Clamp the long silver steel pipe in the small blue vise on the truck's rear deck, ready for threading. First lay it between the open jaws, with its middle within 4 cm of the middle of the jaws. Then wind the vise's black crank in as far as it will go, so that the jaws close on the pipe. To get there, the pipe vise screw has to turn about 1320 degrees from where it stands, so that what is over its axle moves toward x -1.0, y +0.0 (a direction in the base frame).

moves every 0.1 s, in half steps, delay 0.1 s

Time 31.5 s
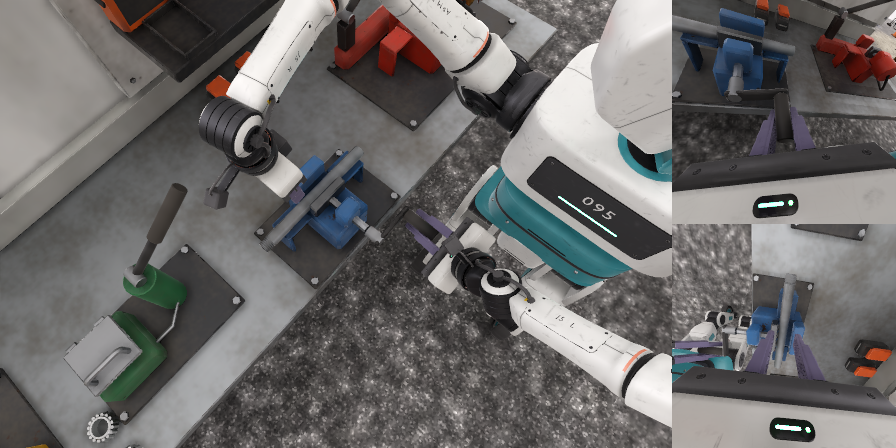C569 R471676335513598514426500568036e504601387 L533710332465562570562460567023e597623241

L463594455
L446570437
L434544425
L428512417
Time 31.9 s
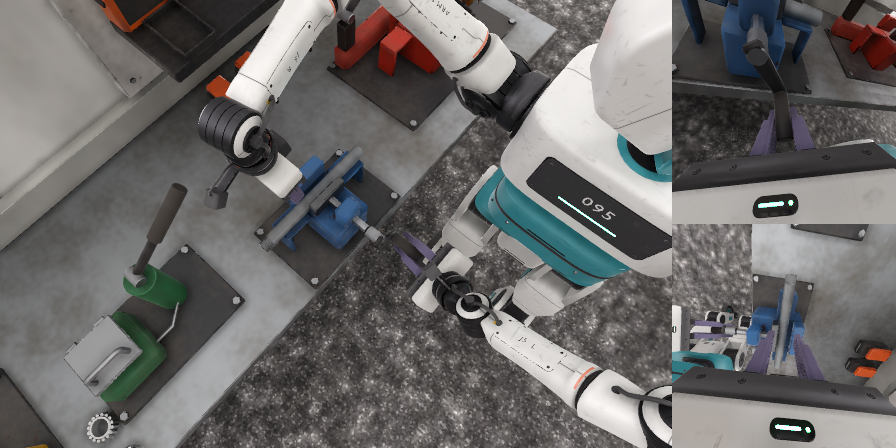C569 R471676335513598514426500568036e504601387 L525730323465562570562459567024e594643238

L429480419e494492507
L430448424
L444426437
L459408454
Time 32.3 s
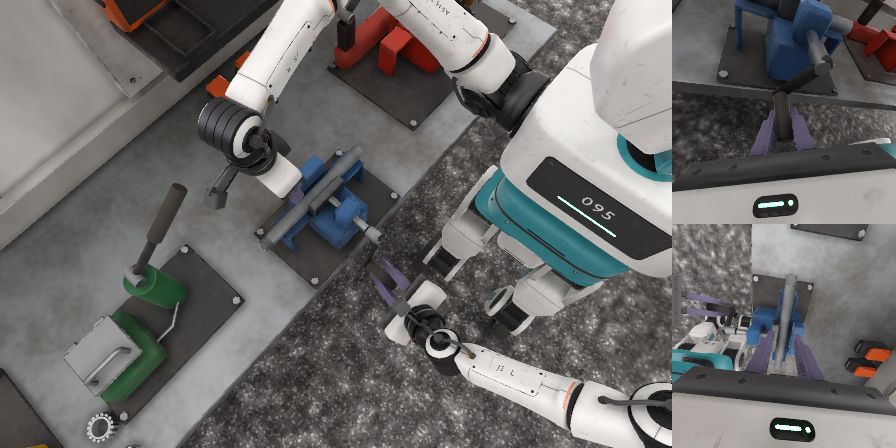C569 R471676335513598514426500568036e504601387 L512725308465563570562460567023e593638239

L474398470
L491392492
L508394510e529420508
L530402533e533420509
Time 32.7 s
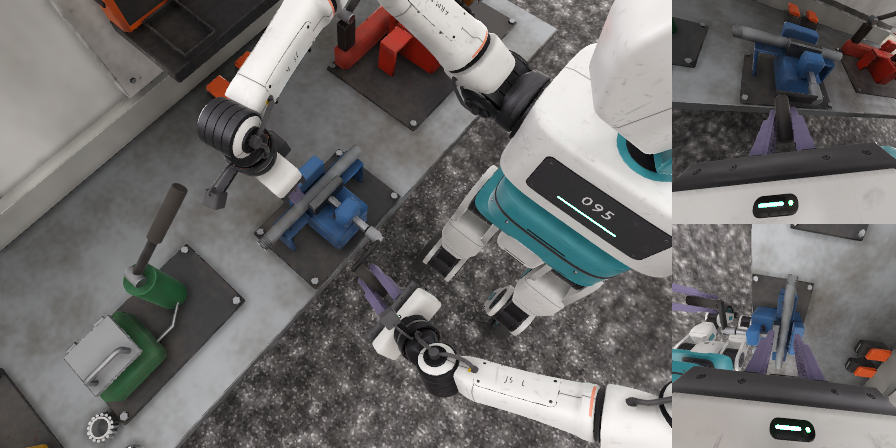C569 R471677335513598514426500568036e504601387 L508705304465563569562460567023e597624241

L546420553e537428508
L563450571e536442506
L574484583e525462505
L581524591e508490502
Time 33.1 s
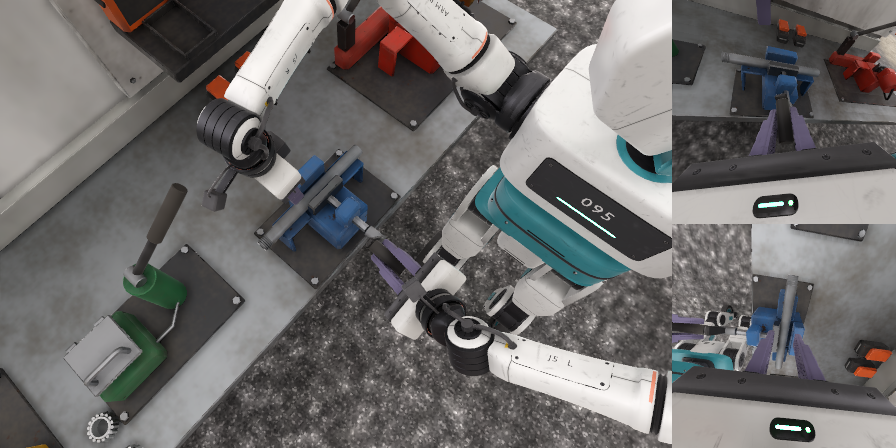C569 R471677335513598514426500568036e504601387 L515691312463563568562462569024e602613242

L571556581e490514498
L557580561
L541596546
L522608523
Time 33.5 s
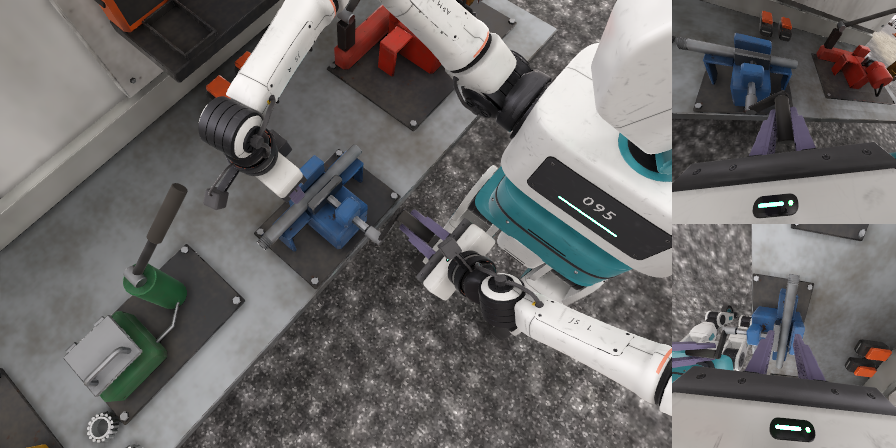C569 R471676335513598514426500568036e504601387 L531701330464562570562460567023e600618241

L503612503
L482604478
L467592462
L463566455
